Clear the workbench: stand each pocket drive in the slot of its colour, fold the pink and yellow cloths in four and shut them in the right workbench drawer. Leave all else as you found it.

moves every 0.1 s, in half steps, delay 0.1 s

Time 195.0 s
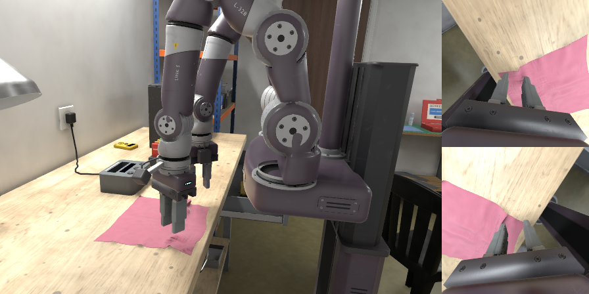C516 R484589454501600501592499540035e510471468 L474591400499600498426501568030e492467400

R431470507501556501500 L433466519501444501500
R437480507501554501500 L438472519501446501500
R445488506501550501500 L448478517501452501500
R462498503500538503500 L467488513500462500500
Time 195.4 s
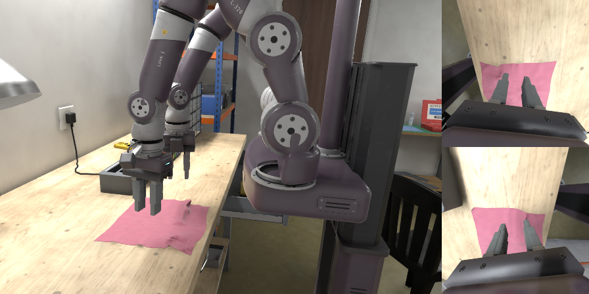C516 R470583455502600502600498500035e507470471 L460584404499600498405500533030e493465401

R479502502500528503500 L482494508500472500500
L493498505501484501500
R500500500500504500500 L500498503
hold
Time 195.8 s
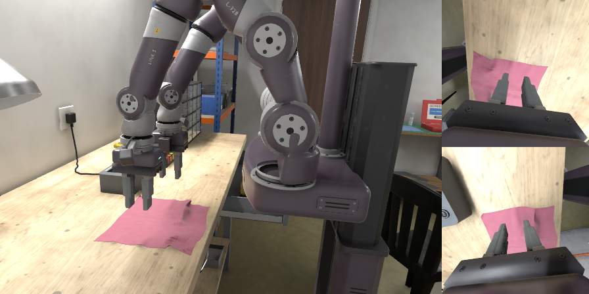C516 R465584455501600501599499483035e504472471 L456584406499600499401500515030e491465402

hold
R510512495500498503505 L516514504500500500510
R515528490499496501500 L529532507
R518552487497494503500 L534560510501498499500
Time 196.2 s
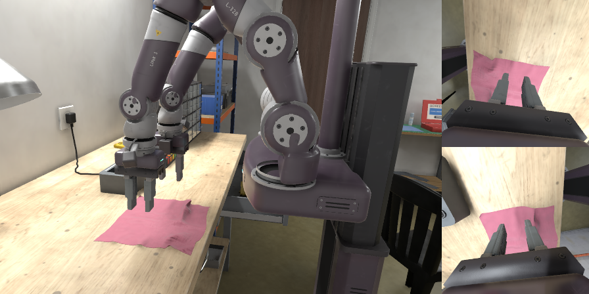C516 R466586454501600501599500484040e504472471 L458586406499600499401500515040e491466402

R517572488 L530582509
R512574492499498501500 L519580506
R506564497 L507564504
R504544501 L504544501
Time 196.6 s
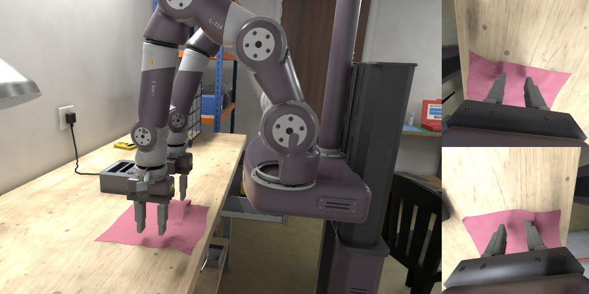C516 R468600452500600501599500486040e498480466 L463602408500600499401500514040e481475405

R504526501 L503526500501500501500
R504512501 L503510500
R504496501 L501502501500500500500
hold
